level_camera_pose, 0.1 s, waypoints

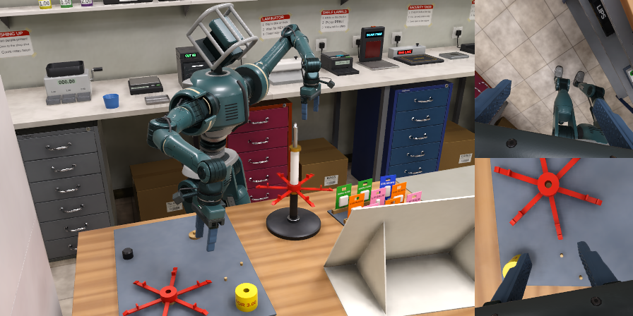R -114 730 1039, -15 99 -7, -48 -1 88, 63. L 295 662 1869, 0 100 0, -53 0 -85, 110. Base. Camera 907, -1 42 91, 100 3 0
R472682510485599493452499588063 L574666717500600500447500415110 B500500500

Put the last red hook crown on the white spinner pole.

R468685508484598490444499583063
